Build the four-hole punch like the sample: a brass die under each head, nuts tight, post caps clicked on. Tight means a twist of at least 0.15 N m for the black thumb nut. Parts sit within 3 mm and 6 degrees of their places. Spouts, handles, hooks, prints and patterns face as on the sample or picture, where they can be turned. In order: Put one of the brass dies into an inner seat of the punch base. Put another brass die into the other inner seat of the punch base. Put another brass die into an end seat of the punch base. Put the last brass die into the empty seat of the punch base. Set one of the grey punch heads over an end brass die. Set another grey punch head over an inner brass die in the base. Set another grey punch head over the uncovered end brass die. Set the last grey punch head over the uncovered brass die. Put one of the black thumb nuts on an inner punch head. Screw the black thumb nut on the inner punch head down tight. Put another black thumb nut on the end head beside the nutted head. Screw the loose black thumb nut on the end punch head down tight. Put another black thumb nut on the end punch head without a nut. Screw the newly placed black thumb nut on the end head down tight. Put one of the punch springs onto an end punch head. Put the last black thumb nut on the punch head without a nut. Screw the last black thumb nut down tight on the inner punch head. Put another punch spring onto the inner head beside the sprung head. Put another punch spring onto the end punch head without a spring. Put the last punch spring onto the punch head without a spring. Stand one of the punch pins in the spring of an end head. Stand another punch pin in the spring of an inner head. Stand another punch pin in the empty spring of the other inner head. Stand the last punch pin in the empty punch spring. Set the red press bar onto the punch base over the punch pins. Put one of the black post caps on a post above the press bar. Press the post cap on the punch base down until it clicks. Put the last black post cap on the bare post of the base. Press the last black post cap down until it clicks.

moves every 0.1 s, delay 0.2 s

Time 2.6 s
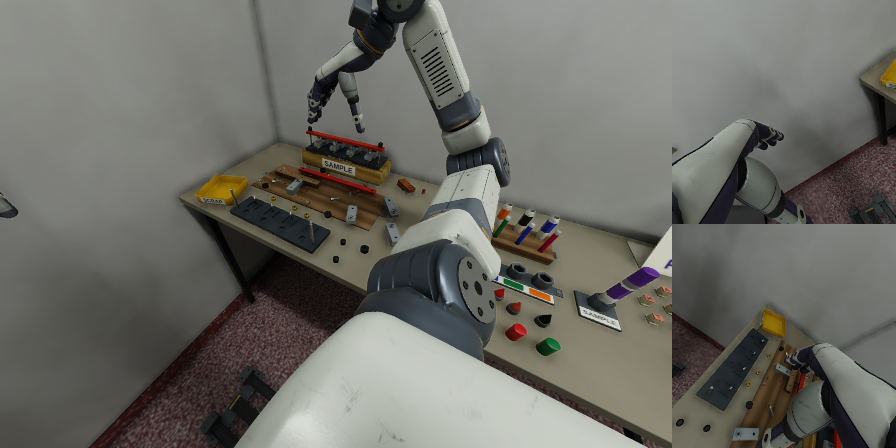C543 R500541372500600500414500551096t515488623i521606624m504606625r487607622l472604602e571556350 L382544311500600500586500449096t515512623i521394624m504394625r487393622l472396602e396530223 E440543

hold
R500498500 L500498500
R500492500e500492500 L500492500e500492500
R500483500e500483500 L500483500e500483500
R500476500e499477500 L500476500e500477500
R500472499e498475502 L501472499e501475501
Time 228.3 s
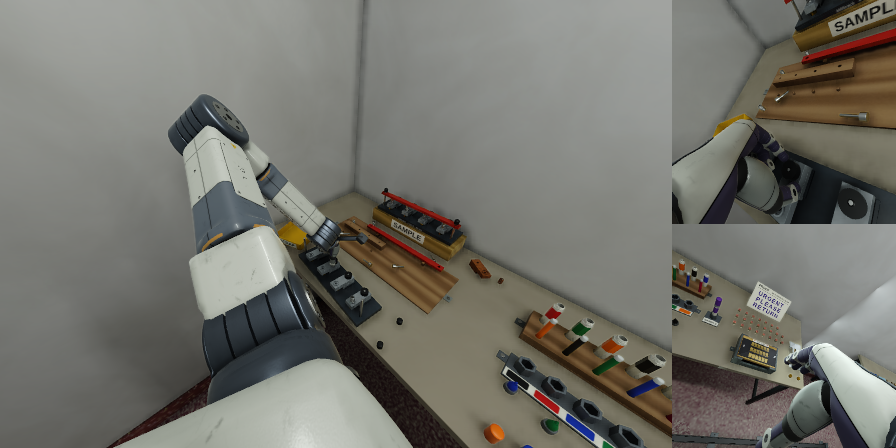C536 R614543140500600500592500539096t515488623i521606624m504606625r487607622l472604602e555558097 L498638388500600500492500400018t515476624i515430626m506457574r490460566l478461560e446525351 E567536

L503499489
L522499490e506509507
L523501503
L511501516
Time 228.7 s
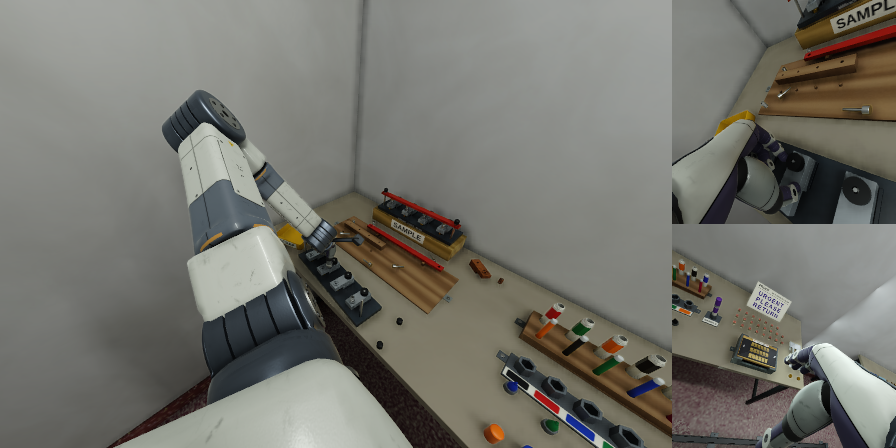C536 R615543140500600500592500539096t515488623i521606624m504606625r487607622l472604602e555558097 L498638385500600501493501400020t515476624i514426626m506457574r490460566l478461560e446525351 E567536

L489500520
L474499513
L476499497
L489500485t497496499
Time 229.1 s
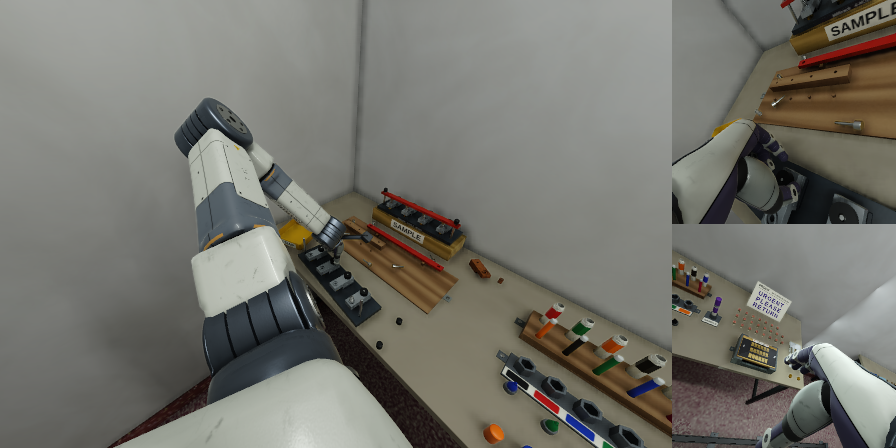C536 R614543140500600500592500539096t515488623i521606624m504606625r487607622l472604602e554558096 L499638390500600500492500400021t518479625i515430626m506457574r490460566l478461560e446525351 E567536

L512501480
L526500487
L523500503
L510501515
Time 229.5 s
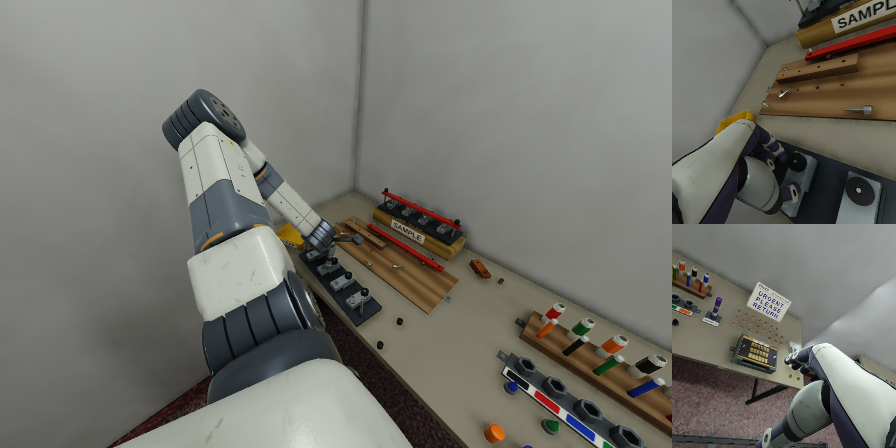C536 R614543140500600500592500539096t515488623i521606624m504606625r487607622l472604602e555558097 L498638385500600501493501400019t515476624i514427626m506457574r490460566l478461560e446525351 E567536

L488500520
L475500514
L485500501
L502501492t497495500
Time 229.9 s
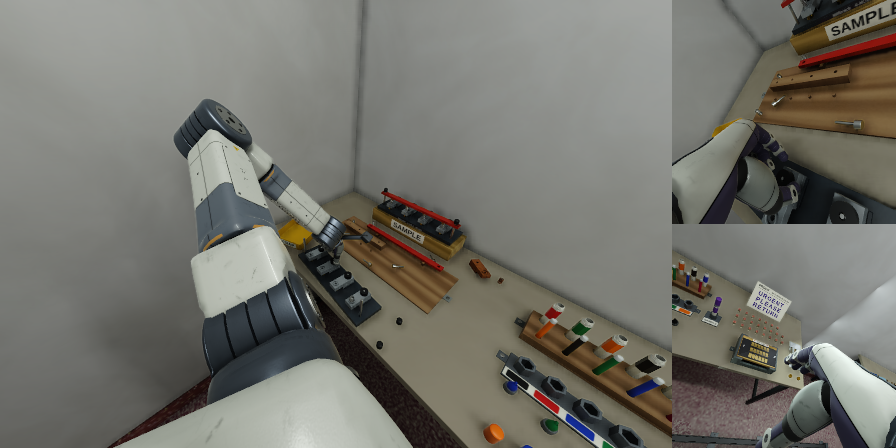C536 R614543140500600500592500539096t515488623i521606624m504606625r487607622l472604602e554558097 L499638390500600500492500400021t518479624i515430626m506457574r490460566l478461560e446525351 E567536

L509502491t499496500
L505500496t500499500
L501499499
hold
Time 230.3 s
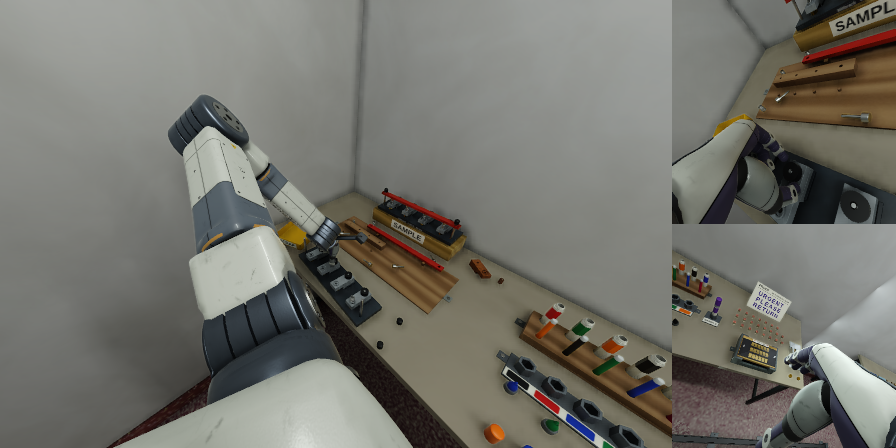C536 R614543140500600500592500539096t515488623i521606624m504606625r487607622l472604602e554558096 L499638388500600500492500400017t515476624i515430626m506457574r490460566l478461560e446526351 E567536

hold
hold
hold
L500501501
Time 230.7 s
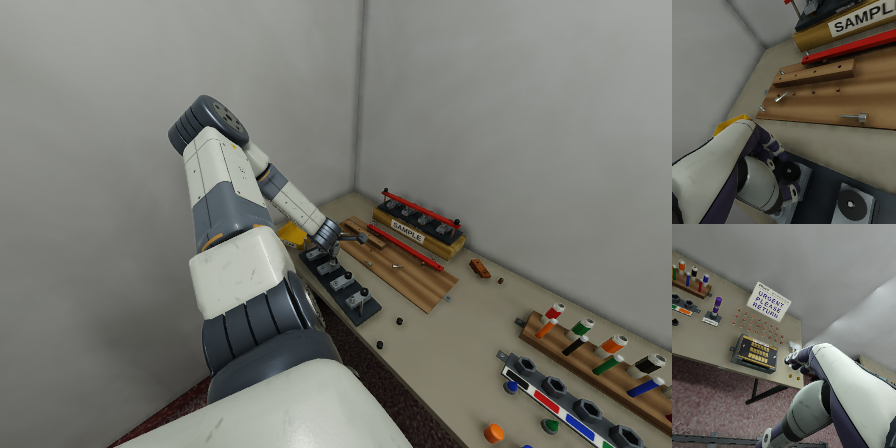C536 R614543140500600500592500539096t515488623i521606624m504606625r487607622l472604602e555558097 L499638388500600500492500400018t515476624i515430626m506457574r490460566l478461560e446526351 E567536

hold
L500501500
hold
hold
hold
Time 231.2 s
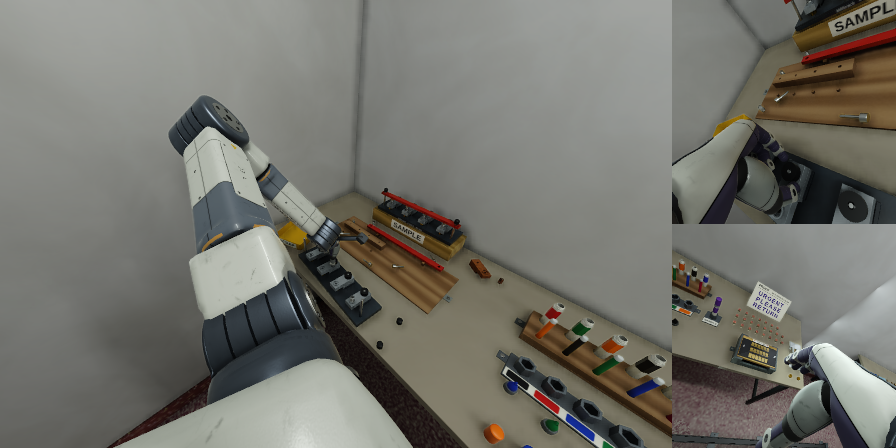C536 R614543140500600500592500539096t515488623i521606624m504606625r487607622l472604602e555558097 L499638388500600500492500400018t515476624i515430626m506457574r490460566l478461560e446526351 E567536

L492499496
L487498492
L502498489
L520499490
L515501501
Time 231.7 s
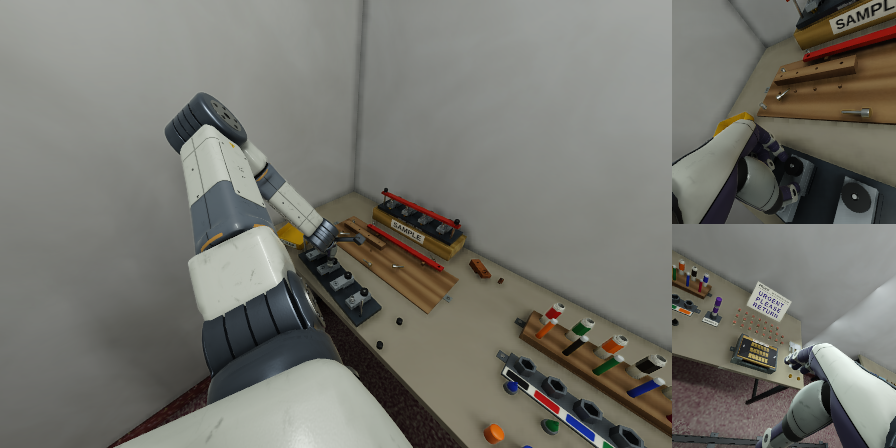C536 R614543140500600500592500539096t515488623i521606624m504606625r487607622l472604602e555558097 L496638386500600500492500400018t515476624i515430626m506457574r490460566l478461560e445524350 E567536

L500502510
L493501510i501506499
Li500502499
Li500500499
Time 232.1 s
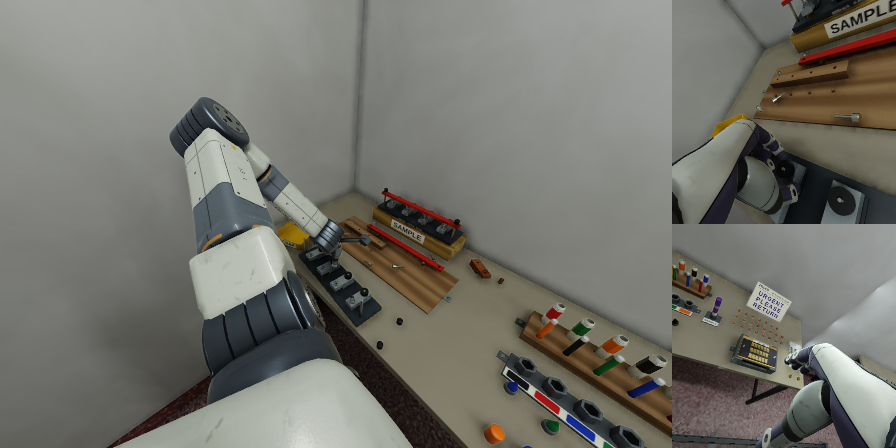C536 R614543140500600500592500539096t515488623i521606624m504606625r487607622l472604602e554558096 L499638387500600500493500400018t515476624i515430626m506457574r490460566l478461560e445526351 E567536

L500500501i500499500
hold
Lt500496500i500503500
hold
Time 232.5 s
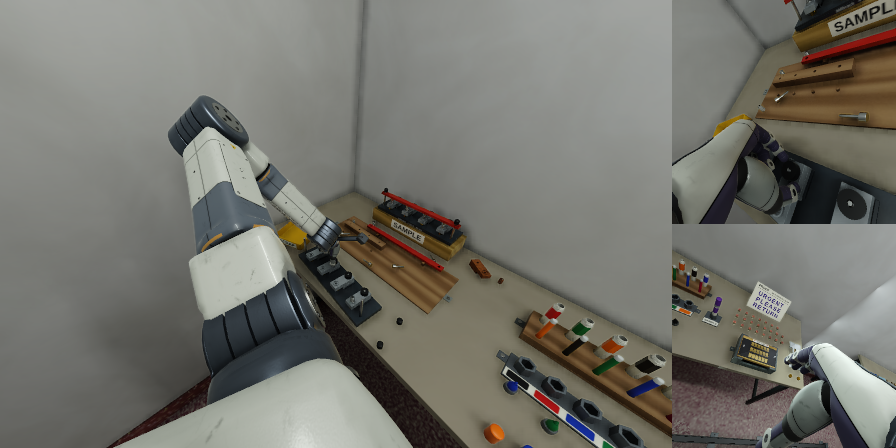C536 R614543140500600500592500539096t515488623i521606624m504606625r487607622l472604602e555558097 L499638388500600500492500400017t515476624i515431625m506457574r490460566l478461560e445526351 E567536

Lt500496500i499504500
Lt500496500i500503500
Lt500501500i500503500
Lt500501500i500504500
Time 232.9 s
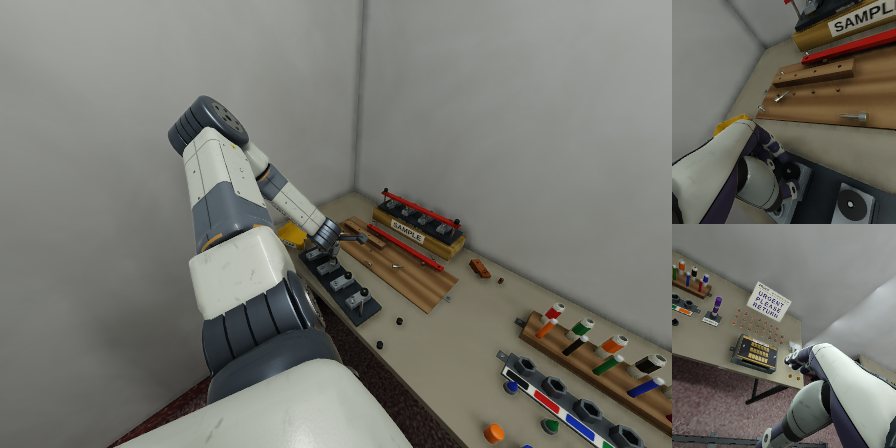C536 R614543140500600500592500539096t515488623i521606624m504606625r487607622l472604602e555558097 L499638388500600500492500400012t515472624i515434625m506457574r490460566l478461560e446526351 E567536

Lt500494499i500504499
Lt501485496i502512496m500500497r500500497l501499498
Lt501483495i502514495
Li502514496m500500497r500500497l501499497
Lt502484496i502514496m500500497r500500497l501500497
Lt502484495i503515495m500500497
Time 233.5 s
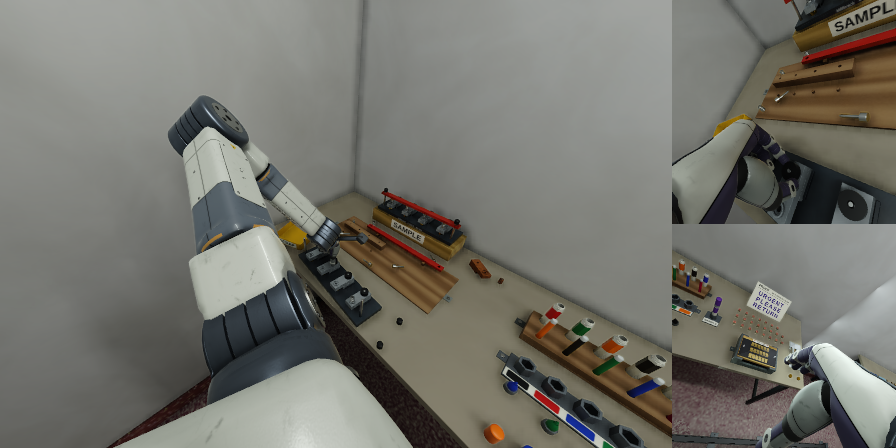C536 R614543140500600500592500539096t515488623i521606624m504606625r487607622l472604602e555558097 L499638388500600500492500400009t515470624i515437625m506456571r490459564l479460558e446526351 E567536

Lt502483495m500500497r500500497l500500498
Lm500500497r500500497l500500498
Lt502480493i502519493m500500497l500500498
L501500500500502500500t503475491i503523491m500500497r500499497l500499498
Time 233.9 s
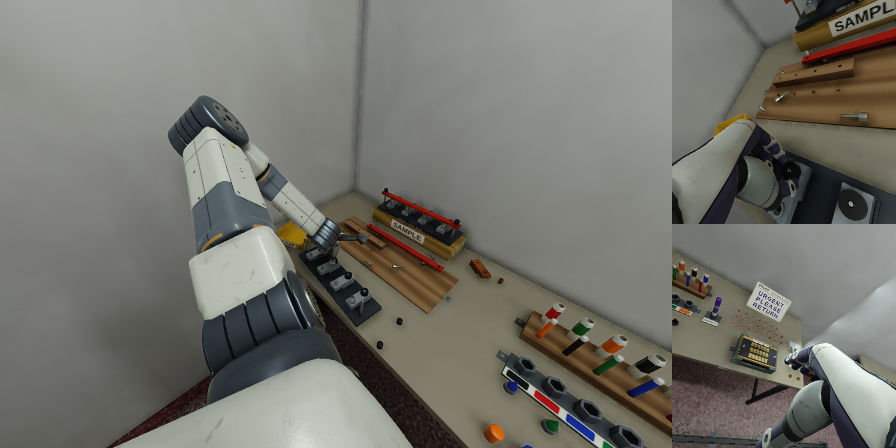C536 R614543140500600500592500539096t515488623i521606624m504606625r487607622l472604602e555558097 L498638388500600500493500400009t515470624i516437625m506456568r490460560l479460555e446526351 E567536

L501500501500508500500t504472489i505526489m500500497l500499498
L501500501500515500500t504469487i505529487m500499498
L501500501500519500500t505468486i506529486m500499498r500499499l500499499
L501500501500520500500t504468486l500499499
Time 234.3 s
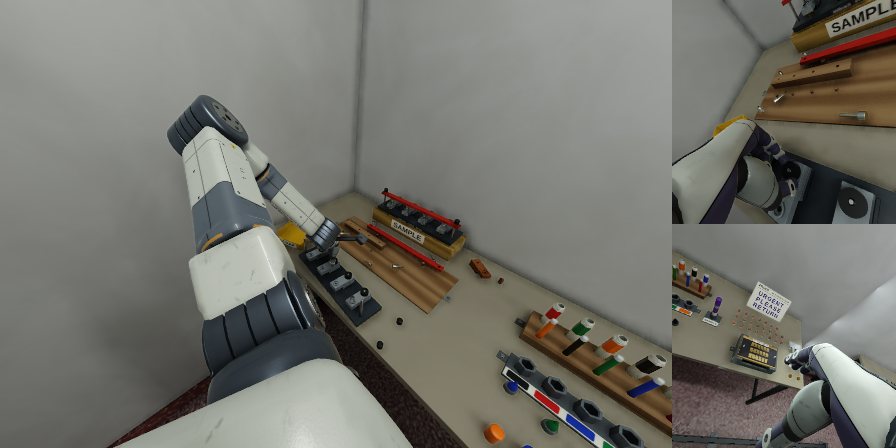C536 R614543140500600500592500539096t515488623i521606624m504606625r487607622l472604602e555558097 L499638388500600500485500401008t515470624i515437625m507456564r490459557l478459552e445525350 E567536

L502500501500520500500r500499499
L502500500500520500500
L501500500500520500500
L501500500500520500500
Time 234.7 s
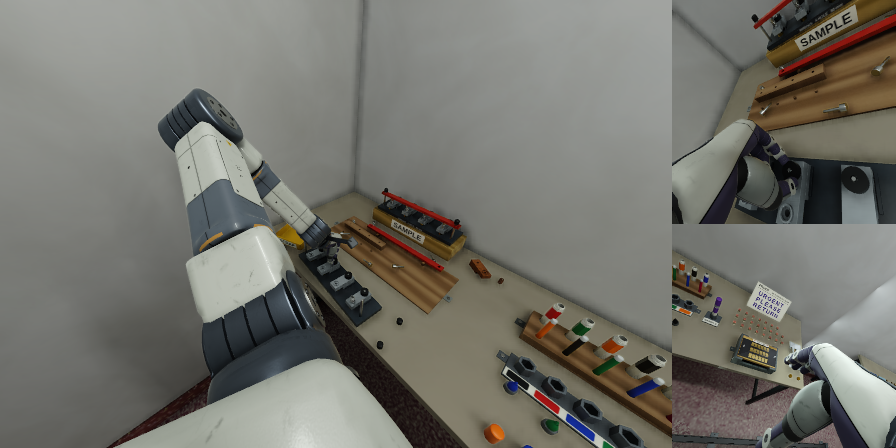C536 R614543140500600500592500539096t515488623i521606624m504606625r487607622l472604602e555558097 L499638388500600500459500409008t515470624i515438624m507455563r490458556l478458551e444523349 E567536

L502500500500520500500
L502500499500520500500
L502500499499520499500
L502500499499519499500
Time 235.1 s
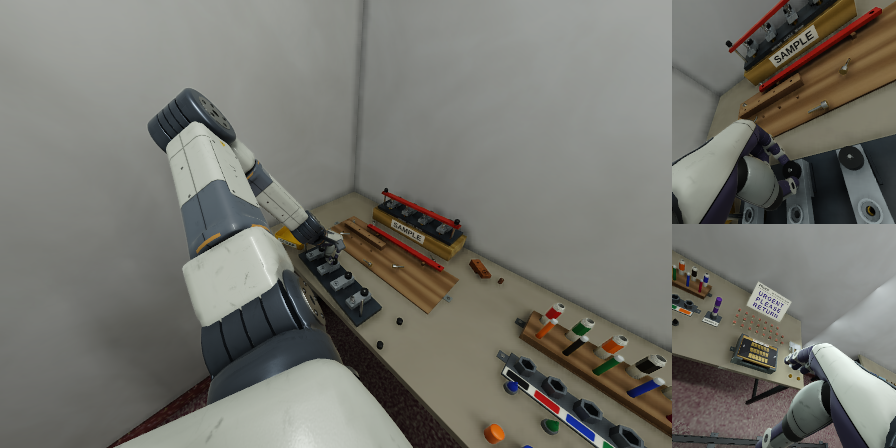C536 R614543140500600500592500539096t515488623i521606624m504606625r487607622l472604602e555558097 L499638388499600501436500424008t517470624i515438624m507455563r490458556l478458551e440523347 E567536

L502500498500515500500
L502500498500511500500
L501500499500508500500t499472488i505527488r500499499
L501500499500507500500t499470488i505528488
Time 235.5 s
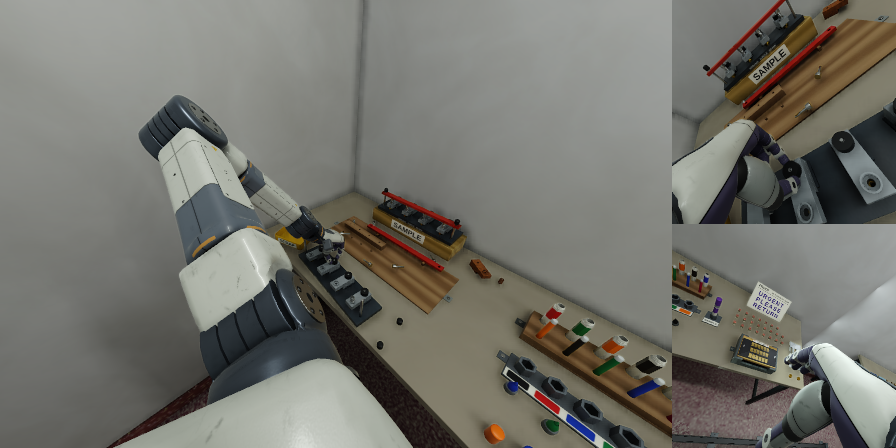C536 R614543140500600500592500539096t515488623i521606624m504606625r487607622l472604602e555558096 L499638388500600500420500440008t518469624i515437625m507455563r490458556l478458551e437526346 E567536

L501500499500507500500t499469486i506529486
L501500498499508500500
L501500499499512500500t498469487i506530486
L501500499500516500500
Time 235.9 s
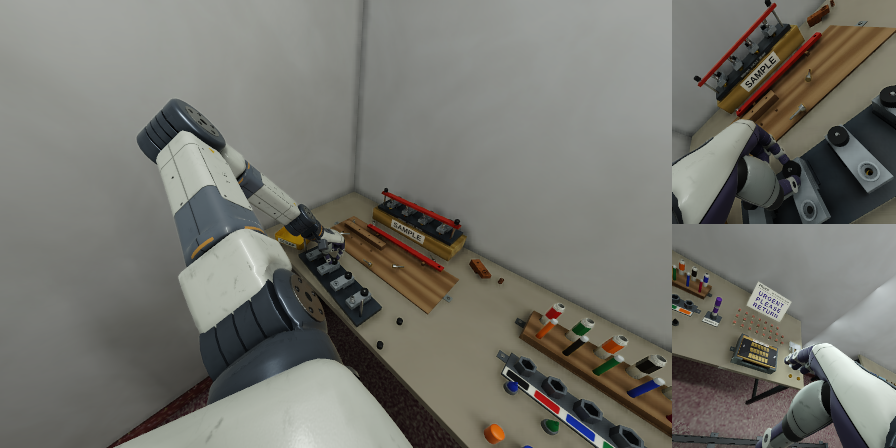C536 R614543140500600500592500539096t515488623i521606624m504606625r487607622l472604602e555558096 L499638388500600501414500449008t519469624i515437625m507455563r490457556l478458551e436527346 E567536

L501500498500514500500
L501500498500510500500t496470487
L501500498499508500500e495507499
L501500498499507500500
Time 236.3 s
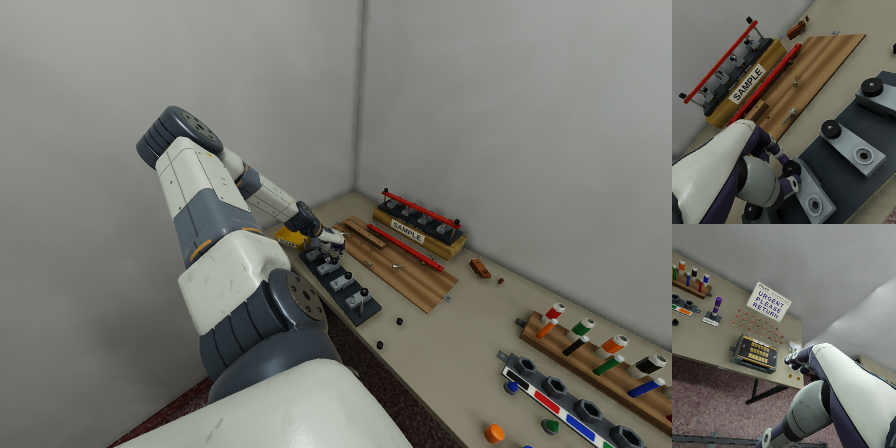C536 R614543140500600500592500539096t515488623i521606624m504606625r487607622l472604602e555558096 L499638388500600501406500465008t520469624i515437625m507455563r490457556l478458551e435529346 E567536

L501500498499507500500
L500500498500507500500t494470487
L501500498500507500500
L501500498500507500500
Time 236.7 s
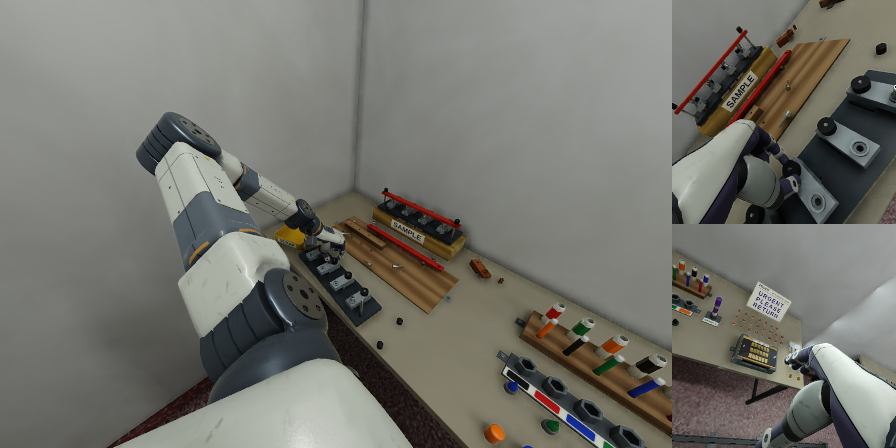C536 R614543140500600500592500539096t515488623i521606624m504606625r487607622l472604602e555558096 L499638388500600500404500474008t520469624i515437625m507455563r490457556l478458551e434532346 E567536

L500499499500498500500
hold
hold
L500500499t493470487i506531485
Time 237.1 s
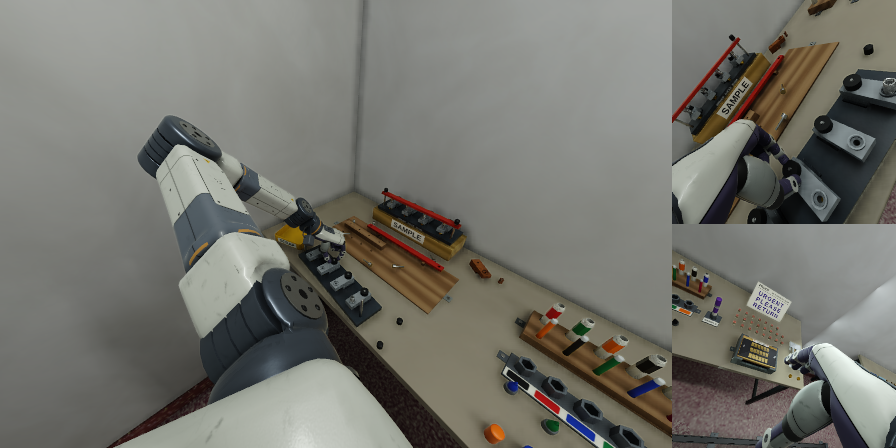C536 R614543140500600500592500539096t515488623i521606624m504606625r487607622l472604602e555558096 L499638388500600501403500475008t520468624i515437625m507455563r490457556l478458551e434531345 E567536

hold
R499500499 Lt496484495i503517494
Lt501500500i500501500
Lt500502500i500498500
Lt500504500i500496500
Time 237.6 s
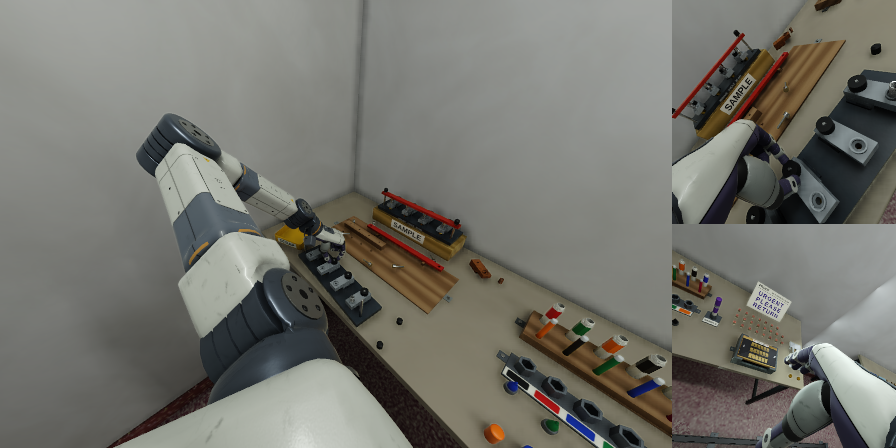C536 R614543140500600500592500539096t515488623i521606624m504606625r487607622l472604602e554558096 L499638388500600501403500474008t519469624i515436625m507455563r490457556l478458551e433532346 E567536

Lt498507500i500495500m500500502r500501502l500501501
Lt496506500i500494500m500501506r500502506l500500503
Li500498500m500500507r500501504l500501503
Lt497501500m500500506r500503504l501502506
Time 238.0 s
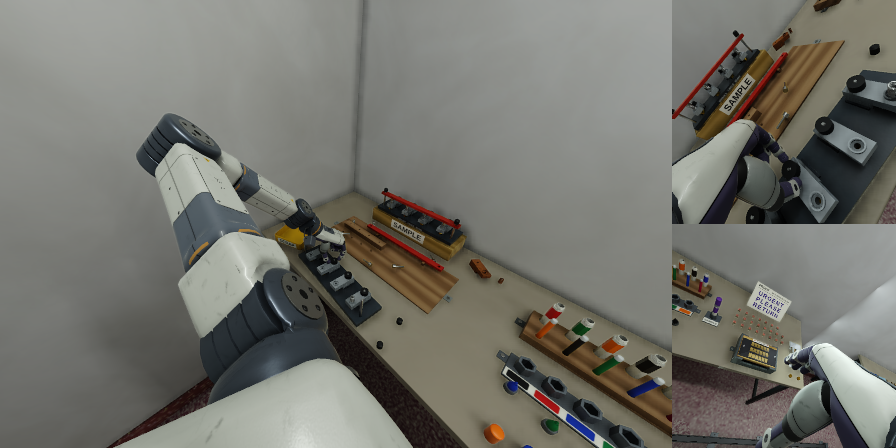C536 R614543140500600500592500539096t515488623i521606624m504606625r487607622l472604602e554558097 L499638388500600500403500475017t519475624i515431625m507455564r490458557l478459552e433532346 E567536

Lm500500506r500501505
L500499500m500501504
L500495500m500500503r500499503l500500502
L500489501r500500502
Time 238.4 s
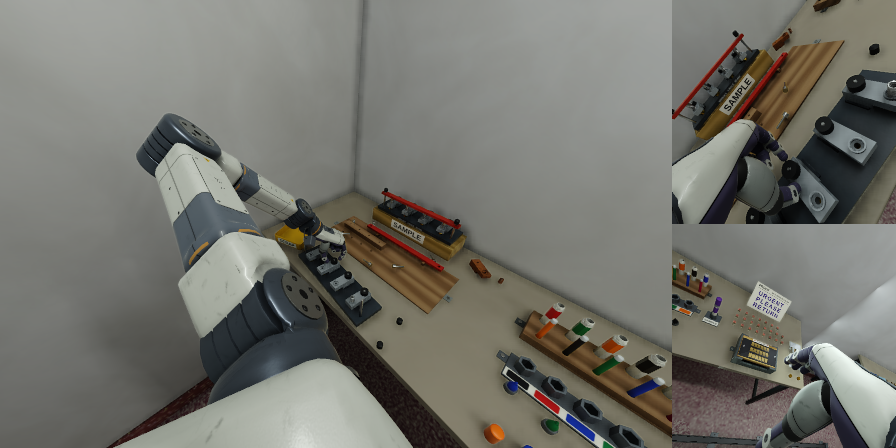C536 R614543140500600500592500539096t515488623i521606624m504606625r487607622l472604602e554558097 L499638388500600500403500475019t516477624i515430625m507456572r490460563l479461558e433532346 E567536

L499486510500498500500
L497488527500494500500
L496491540500489500500
L496496544499486500500
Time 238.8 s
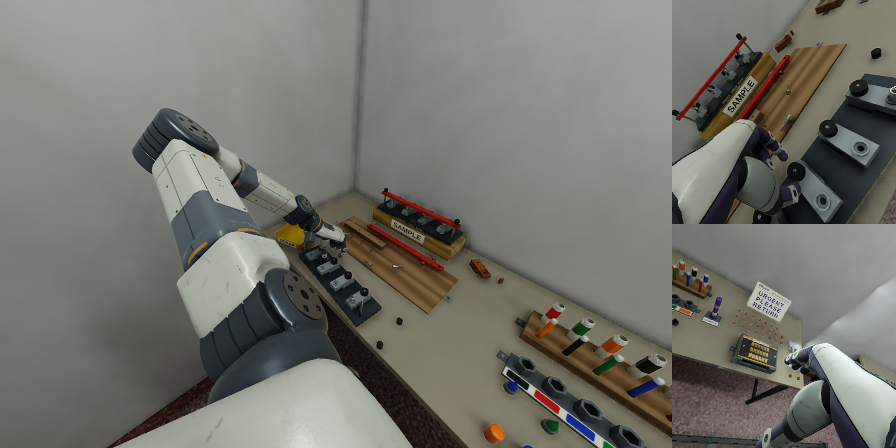C536 R614543140500600500592500539096t515488623i521606624m504606625r487607622l472604602e554558097 L498634391500600501404500473019t515477624i515430625m507456574r490460566l478461559e434529346 E567536

L496498544500484500500
L496499542500484500500
L497500540500484500500t500498500i500502500
L497501539500483500500t501487497i502512497m500500498r500499498l501500499
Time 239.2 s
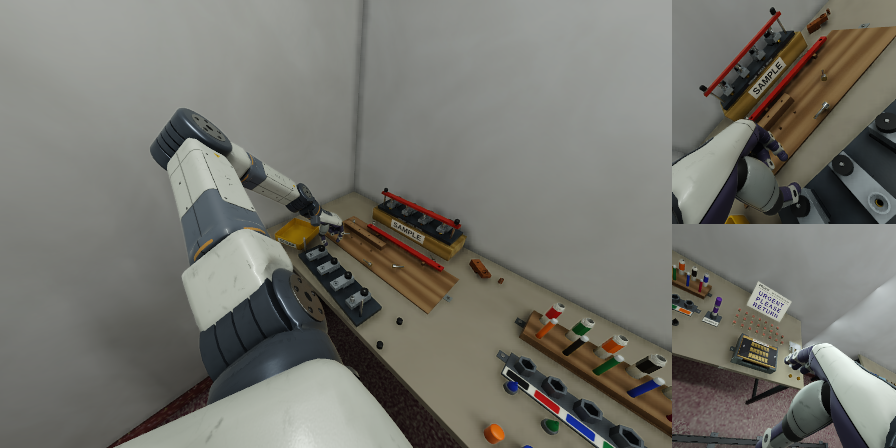C536 R614543140500600500592500539096t515488623i521606624m504606625r487607622l472604602e554558096 L497632409500600500411500454019t515477624i515430625m507456574r490460566l478461559e440531350 E567536

L496503540501483500500t500497500i501502500m499500500r499500500l501500500
L496504542501484500500t501487497i502512497m500500499r500500498l500500499e516516513
L497506542501486500500t499504502i499497502m500500501r500500501l500500501e515522513
L497509538500488500500t500493498i500507498m500500499r500500499l500500499
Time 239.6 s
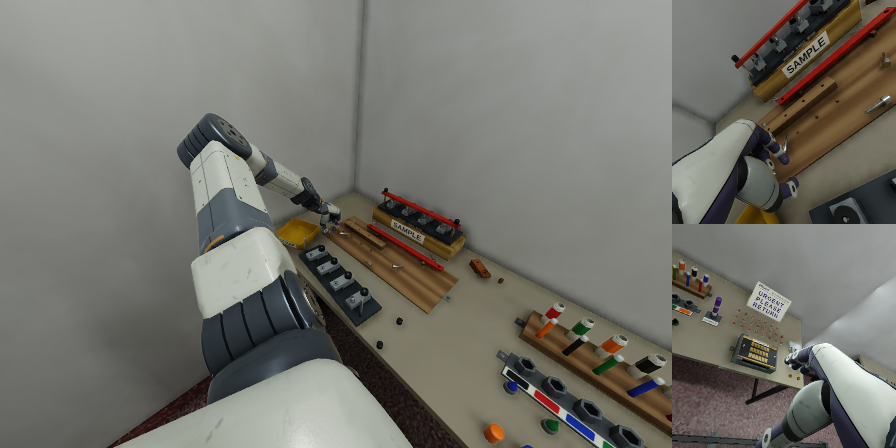C536 R614543140500600500592500539096t515488623i521606624m504606625r487607622l472604602e554558097 L495633426500600499424500435009t516470623i516436624m506456573r490460565l479461559e447535355 E567536

L497511529500492500500t499506502i498494502m500500501r500500501l500500501
L498511517501495500500r500500501
L499508507
hold
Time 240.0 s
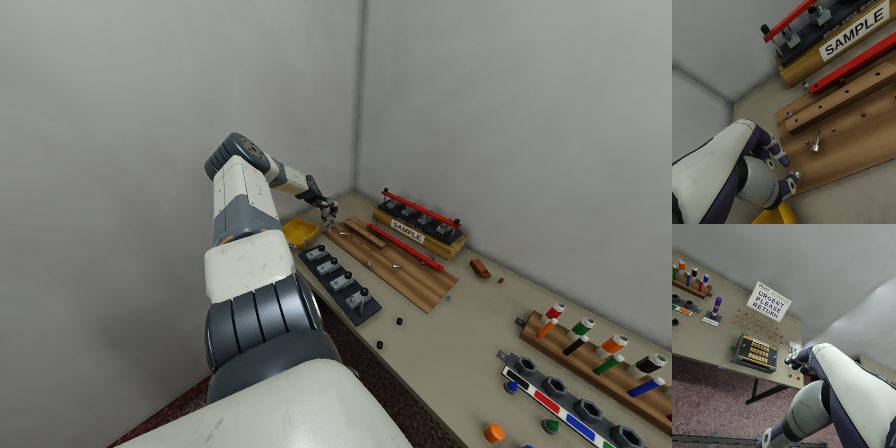C536 R614543140500600500592500539096t515488623i521606624m504606625r487607622l472604602e554558096 L494636440500600499435499424007t515468623i516438625m506456573r490460565l479461559e452545359 E567536

hold
Lt500501500
hold
L500501500
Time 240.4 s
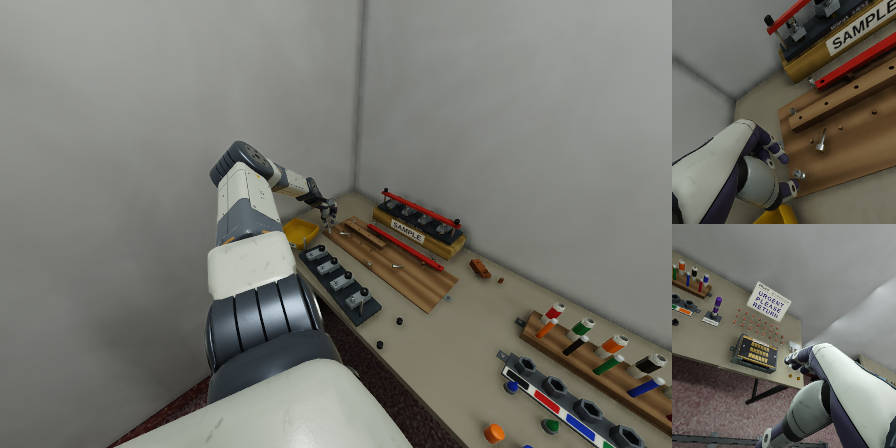C536 R614543140500600500592500539096t515488623i521606624m504606625r487607622l472604602e554558097 L494638441500600500436500423012t515472625i515434626m506456574r490460566l478461559e452546359 E567536

L500507501
L500513502
L500516502
L500515502t500494500i500505500
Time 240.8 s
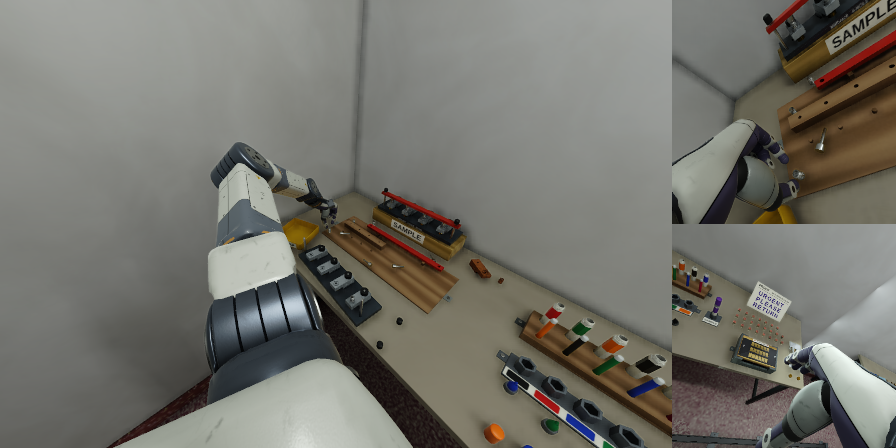C536 R614543140500600500592500539096t515488623i521606624m504606625r487607622l472604602e555558097 L494640441500600500436500423013t515473625i515434626m506456574r490460566l478461559e452549360 E567536

L500512501
L500508500i501506500
Lt500495500i501506500
Lt500495500i501506500
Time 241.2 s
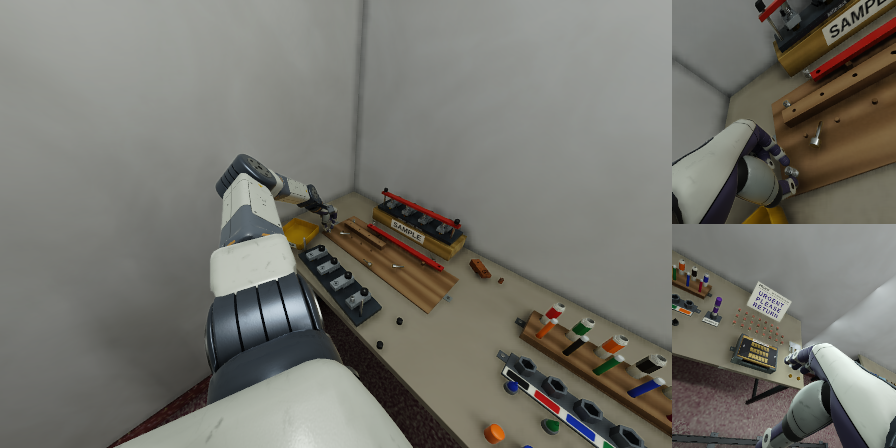C536 R614543140500600500592500539096t515488623i521606624m504606625r487607622l472604602e555558097 L494646441500600500436500423005t515467625i515439626m506456574r490460566l478461559e452554360 E567536

Lt500495500i501506500
Lt500496498i500505498
L500501500t501492497i501509497m500500498r500500498l501500498
Lt501488495i502512495m500500497r500500497
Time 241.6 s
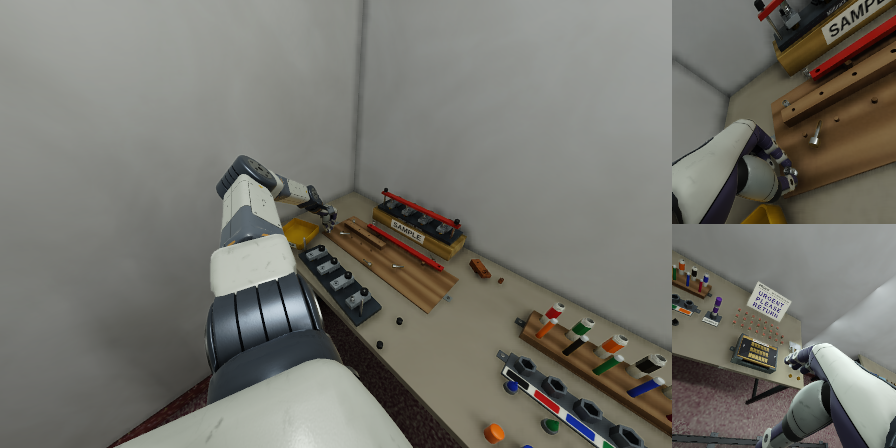C536 R614543140500600500592500539096t515488623i521606624m504606625r487607622l472604602e554558097 L494646442500600500436500423002t515465625i516442626m506456574r490460566l478461559e452554360 E567536

Li502511496m500500497l501500497
L500496500t501487496i502512495m500500497r500500497
L500488500i502512496m500500497r500500497l501500497
L501477493500502500500t502488497m500500497r500500497
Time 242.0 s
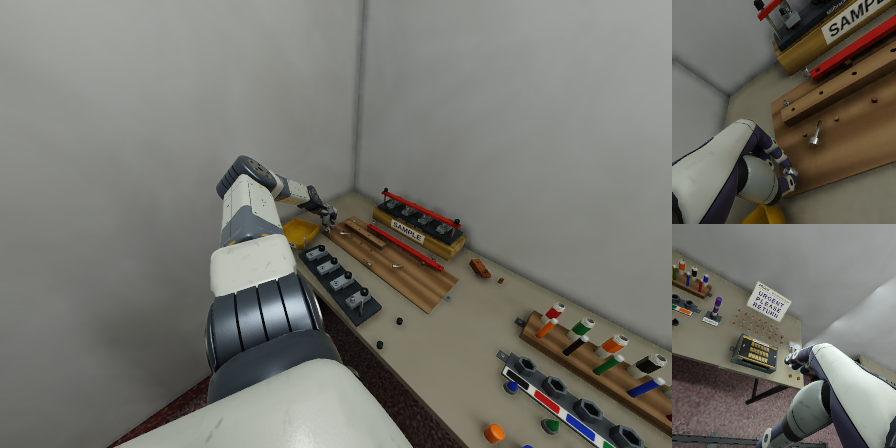C536 R614543140500600500592500539096t515488623i521606624m504606625r487607622l472604602e554558097 L494645441500600500436500423000t515465624i516443626m507456571r490460563l479461557e452553360 E567536

L503469479500504500500
L504469464500507500500m500500497r500500497l500500498
L504478452500510500500
L504487446499512500500
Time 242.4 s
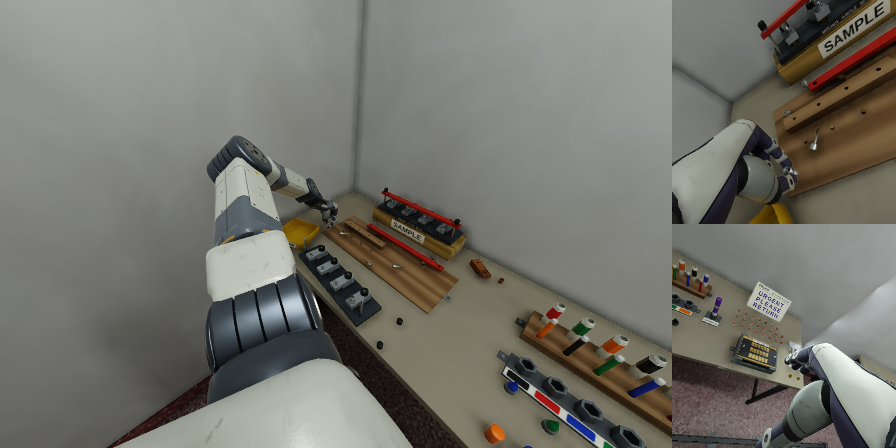C536 R614543140500600500592500539096t515488623i521606624m504606625r487607622l472604602e554558096 L495635434500600500432500427000t515465624i516443626m507456567r491460560l479461554e450538357 E567536

L505492445499514500500m500500497r499499498l500499499
L506495445499515500500
L506497446499516500500
L506498446499516500500m500499499r500499499l500499499e479492483
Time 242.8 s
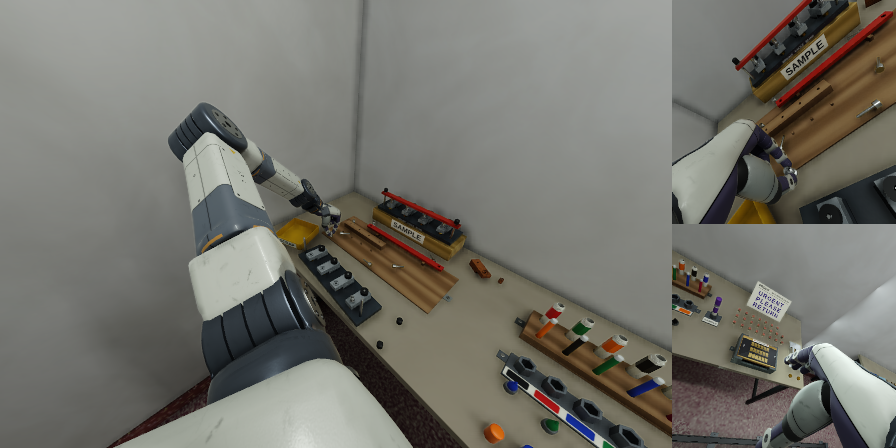C536 R614543140500600500592500539096t515488623i521606624m504606625r487607622l472604602e555558097 L497630411500600500419500441000t515465624i516443626m507456564r490460557l479460552e442527350 E567536

L506499445499515500500
L506501445500514500500
L506502445500514500500r500498499l500499499
L507503447499512500500
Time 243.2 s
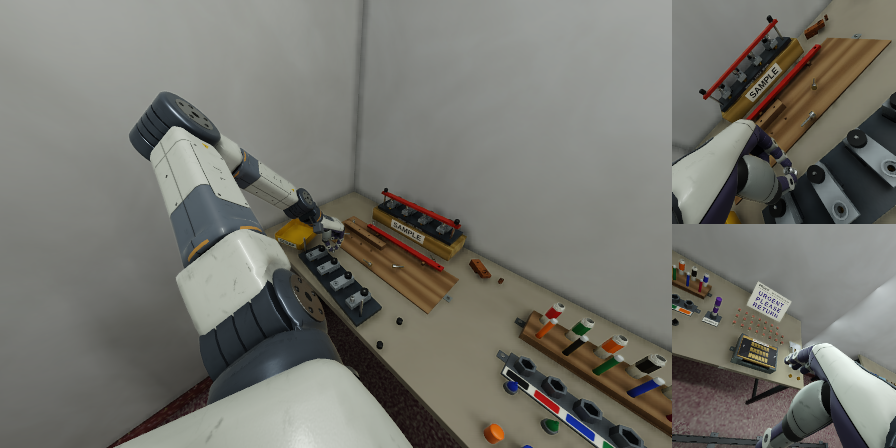C536 R614543140500600500592500539096t515488623i521606624m504606625r487607622l472604602e555558097 L499630388500600500409500459001t515465624i516443626m507455563r490459557l478459551e435523343 E567536

L506505452499509500500
L504506464499506500500
L502507477
L501506490
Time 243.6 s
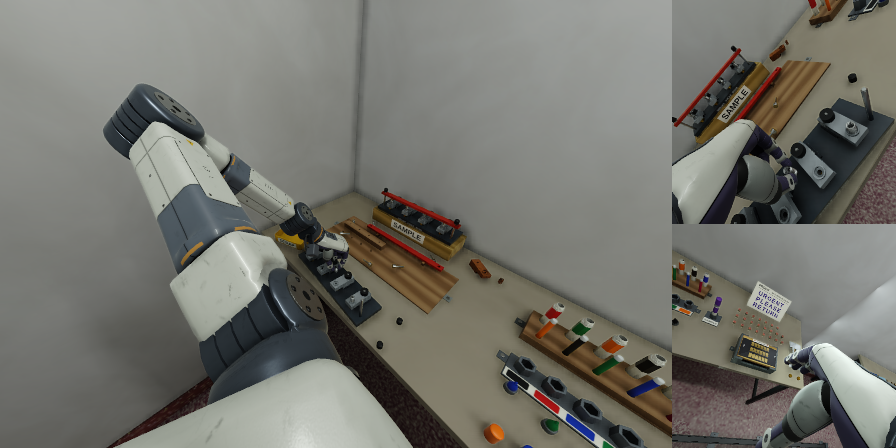C536 R614543140500600500592500539096t515488623i521606624m504606625r487607622l472604602e554559097 L501632369500600500404500472001t515465624i516443626m507455563r490457556l478458551e432521339 E567536

hold
L500501499
hold
L500500500
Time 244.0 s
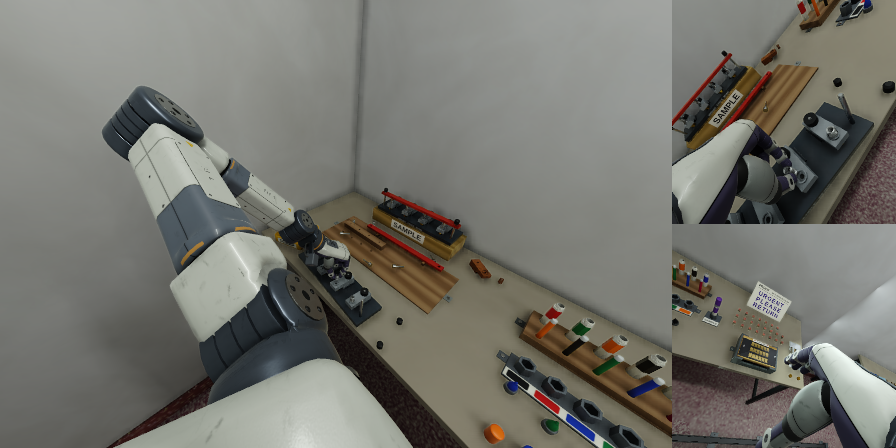C536 R614543140500600500592500539096t515488623i521606624m504606625r487607622l472604602e554558096 L501633366500600499404500473001t515465624i516443626m507455563r490457556l478458551e431522339 E567536

L500501500499501500500
L499503499494500503500
L499505497489500505500
L499506498491500504500
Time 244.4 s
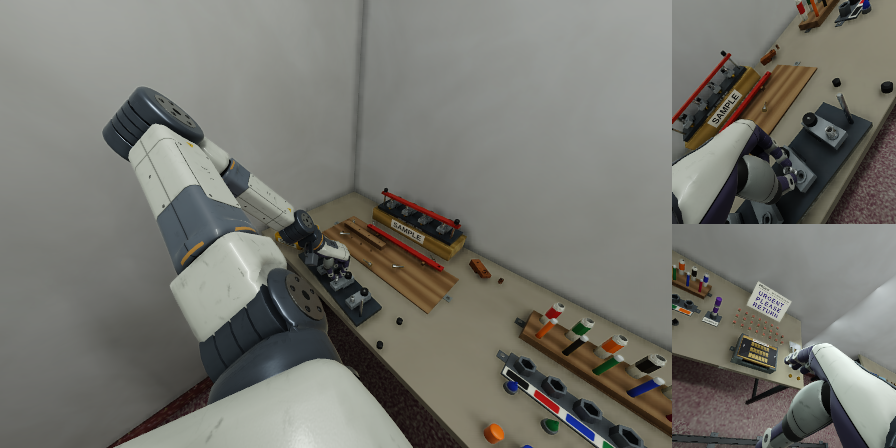C536 R614543140500600500592500539096t515488623i521606624m504606625r487607622l472604602e555559097 L501634366499600496404498473001t515465624i516443626m507455563r490457556l478458551e433521341 E567536

L500505500
L501505502
L501505502
L499504500506500497500
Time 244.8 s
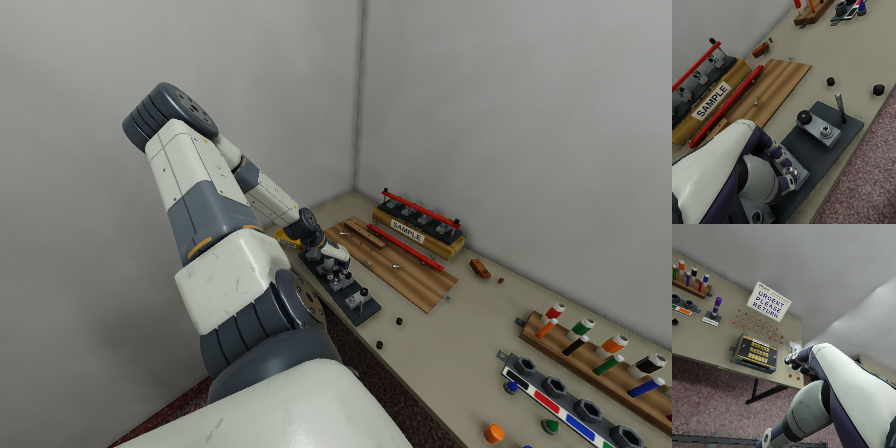C536 R614543140500600500592500539096t515488623i521606624m504606625r487607622l472604602e554558097 L501636365495599488404492474001t515465624i516443626m507455563r490457556l478458551e437521343 E567536

L498502496511500494500
R500500500 L498500495509500495500
hold
L500501500501500500500
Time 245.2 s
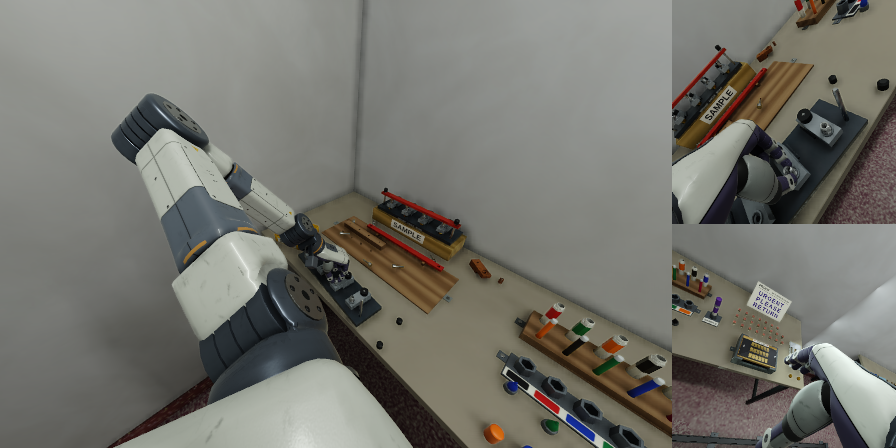C536 R614543140500600500592500539096t515488623i521606624m504606625r487607622l472604602e555558097 L501637365501600499404500473001t515465625i516443626m507455563r490457556l478458551e430525340 E567536

hold
hold
Lt501494498i501506498
Lt500499500i500500501
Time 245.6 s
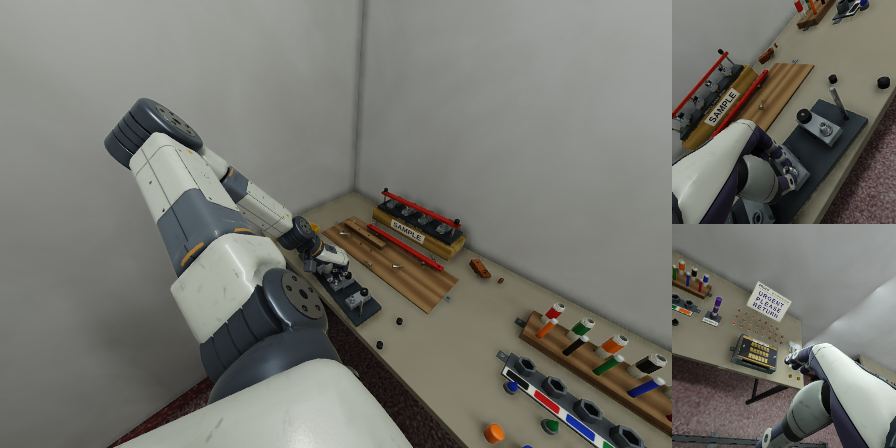C536 R614543140500600500592500539096t515488623i521606624m504606625r487607622l472604602e554558097 L500637365501600500404501473001t515464625i516443626m507455563r490457556l478458551e429525340 E567536

Lt500502500i500498500
Lt500504500i499496499
Lt500506500i499494499m500500502r500501502l500501501
Li499494499m500501506r500503503l501503503
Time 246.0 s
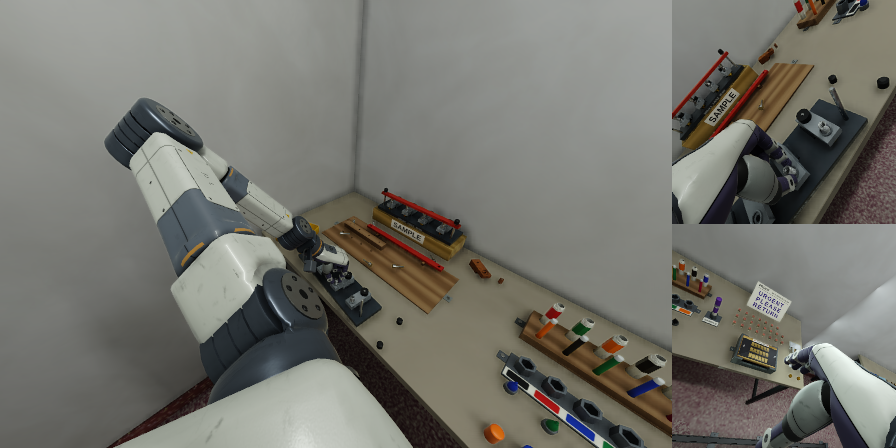C536 R614543140500600500592500539096t515488623i521606624m504606625r487607622l472604602e554558097 L501637364501600499404501473004t515467625i516441626m507455563r490457556l478458551e430525340 E567536

Lt500502500i499497500m500501504r500502506l500501504
Lm500501507r500501504l500501503
Li500501500l501501506
Lm499500505r500500502
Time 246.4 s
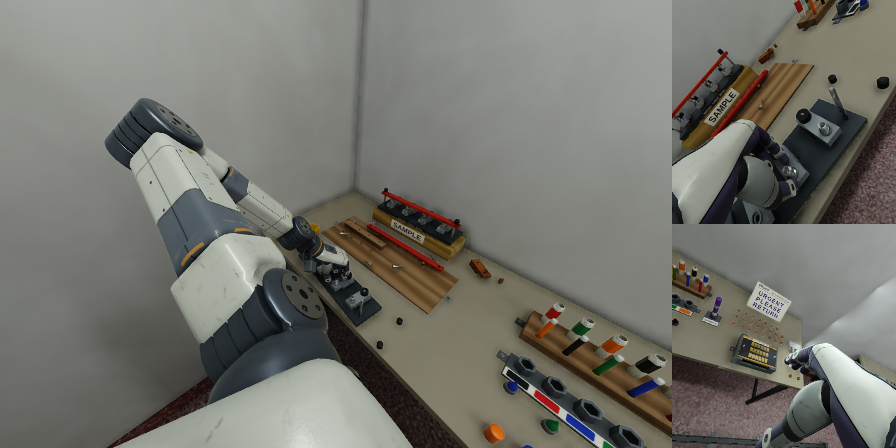C536 R614543140500600500592500539096t515488623i521606624m504606625r487607622l472604602e555558097 L501637364501600499404501473010t515471625i515435626m507456569r490460561l478460554e430525340 E567536

L500495501
L500488501m500500502r500500502
L505483511502501500500t500502500i500498500r500500502
L513482527504503501500m500500501r500500502
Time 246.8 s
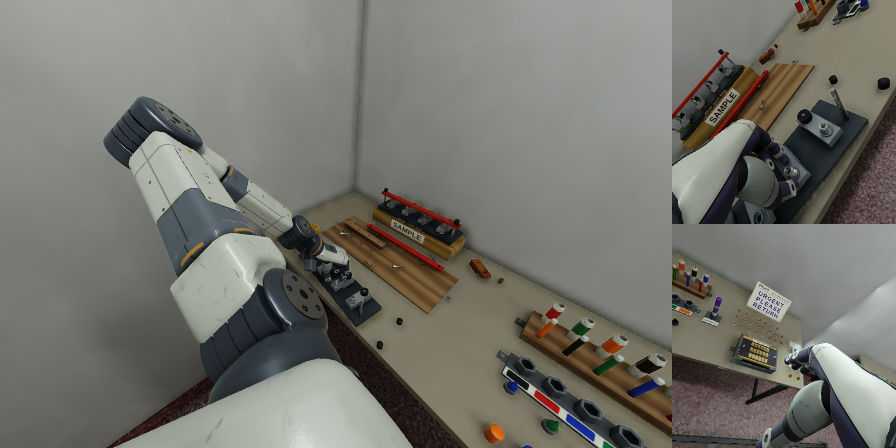C536 R614543140500600500592500539096t515488623i521606624m504606625r487607622l472604602e555558096 L501635365501600499404501473010t515471625i515436625m506456573r490460563l479461559e430524339 E567536

L521486542506504502500r500500502
L525492549508505502500
L526496551510506502500
L525498550512507502500
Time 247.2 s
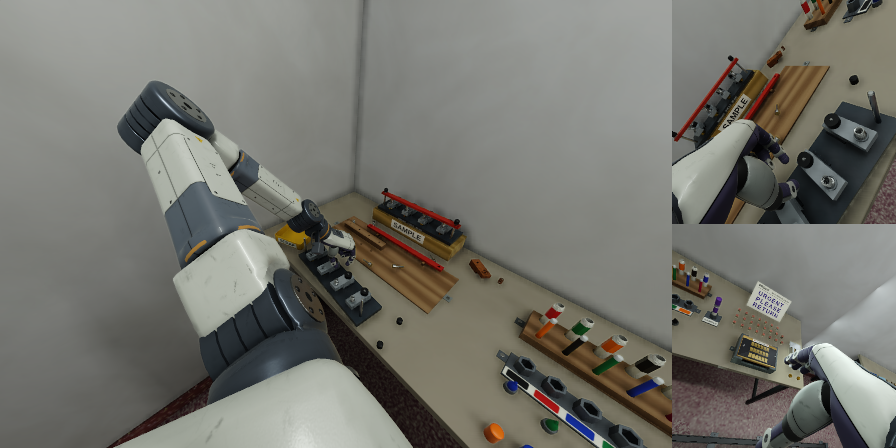C536 R614543140500600500592500539096t515488623i521606624m504606625r487607622l472604602e554558097 L508629380499600507402500478013t515473625i515434625m506456574r490460565l479461559e438521344 E567536

L524498548513508502500e519515518
L524499548514508502500
L524500548515508501500
L523502548515508501500
